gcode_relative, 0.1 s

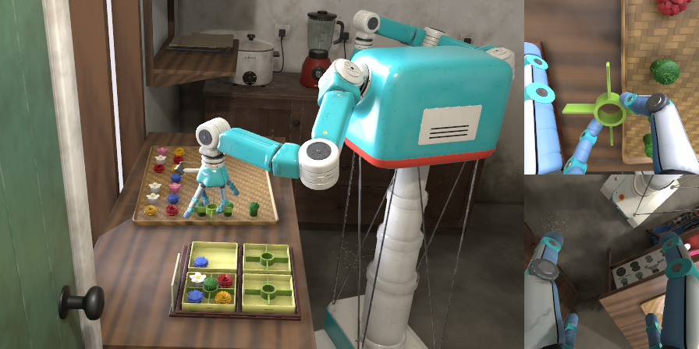R 353 21 280, 0 0 -100, 0 100 0, 126, tips 0 -73 123, 72 0 123, 0 72 123, -72 0 123. L -17 641 75, 2 0 -100, 88 47 2, 30, tips 0 21 123, 90 0 113, 0 -23 124, -90 0 113. Base. Camera -1272 978 792, 84 -32 -43, -33 -94 5

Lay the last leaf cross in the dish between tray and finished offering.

T2 G91 G1 X-23.6 Y4.6 Z-0.3 A-0.1 B0.1 C-0.2 S15.4
